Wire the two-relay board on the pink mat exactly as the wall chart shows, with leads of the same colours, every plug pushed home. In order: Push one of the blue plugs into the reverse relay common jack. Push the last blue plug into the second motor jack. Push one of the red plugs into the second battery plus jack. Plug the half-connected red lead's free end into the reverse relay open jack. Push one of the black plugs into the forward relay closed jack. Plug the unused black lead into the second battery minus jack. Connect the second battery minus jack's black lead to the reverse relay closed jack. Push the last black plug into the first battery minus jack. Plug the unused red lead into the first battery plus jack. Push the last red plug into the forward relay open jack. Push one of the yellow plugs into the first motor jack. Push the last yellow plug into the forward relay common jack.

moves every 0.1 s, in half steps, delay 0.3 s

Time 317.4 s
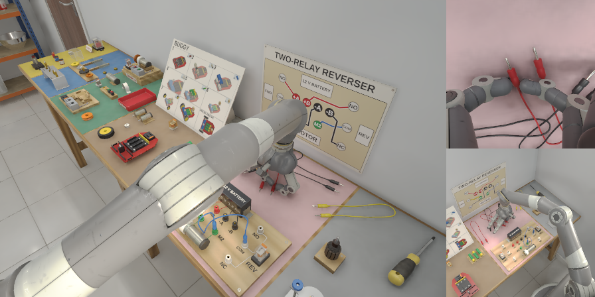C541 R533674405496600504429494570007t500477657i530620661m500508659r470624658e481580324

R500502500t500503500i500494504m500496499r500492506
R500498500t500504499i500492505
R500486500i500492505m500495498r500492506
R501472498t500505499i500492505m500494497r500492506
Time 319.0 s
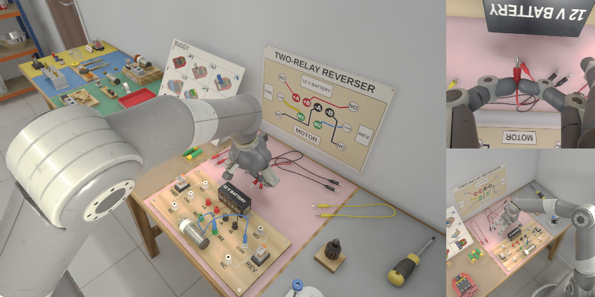C541 R517657396524594522432500573001t500482658i530595676m500506660r470596676e457548303

hold
hold
hold
hold
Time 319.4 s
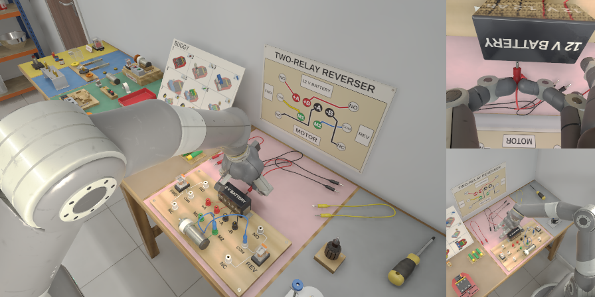C541 R515661394525594523432500573001t500482658i530595676m500506660r470595676e457548302

hold
R499496497
R495492494
R492488491
R490484491
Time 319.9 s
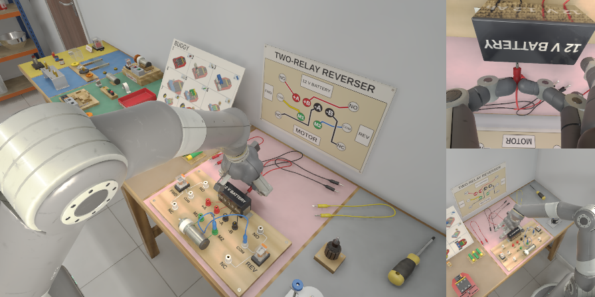C541 R515661394525594523432500573001t500482658i530595676m500506660r470595676e457548302

R488480490497500503500
R487478488494500506500
R483480486491500510500
R482482484490500512500
